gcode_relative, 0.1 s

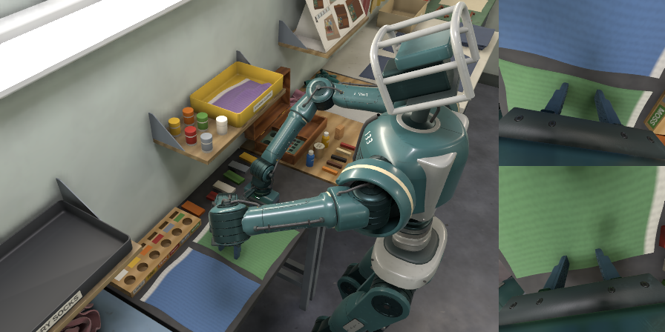R 431 39 814, 1 -1 -100, 100 -3 1, 50. L 438 223 814, 0 0 -100, 100 -5 0, 50. Base. Camera -106 989 1958, 40 -65 -65, -85 -53 0

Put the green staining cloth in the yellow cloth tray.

T1 G91 G1 X0.0 Y0.0 Z0.0 A0.0 B0.0 C0.0 S40.4
T2 G91 G1 X0.0 Y0.0 Z0.0 A0.0 B0.0 C0.0 S40.2
